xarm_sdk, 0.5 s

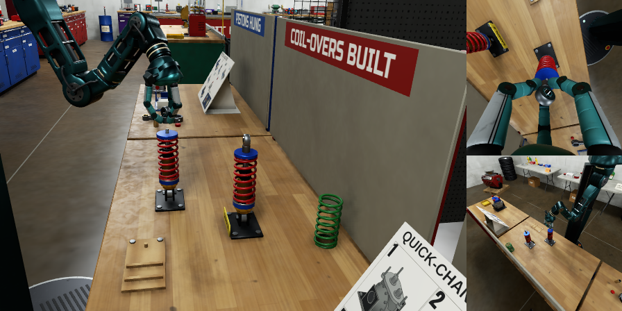R 303 -344 261, 1 -4 -100, -13 99 -4, 13, tips 0 -14 152, 14 8 152, -13 8 152. Base. Camera -209 -1233 566, 60 71 -38, 77 -64 3
arm.set_servo_cartesian([302.6, -343.6, 261.5, -177.9, 0.4, -172.5])
arm.set_gripper_position(77)
arm.move_thumb(0.0, -13.8, 151.9)
arm.move_index(13.7, 7.9, 151.9)
arm.move_middle(-13.4, 7.7, 152.4)
base.move(0.0, 0.0, 0.0)

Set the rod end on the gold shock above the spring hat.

arm.set_servo_cartesian([308.4, -336.6, 249.1, -180.1, 0.1, -170.0])
arm.set_gripper_position(0)
arm.move_thumb(0.0, -2.2, 146.1)
arm.move_index(-2.2, 0.0, 143.0)
arm.move_middle(3.5, -2.2, 142.3)
base.move(0.1, 0.0, 0.0)
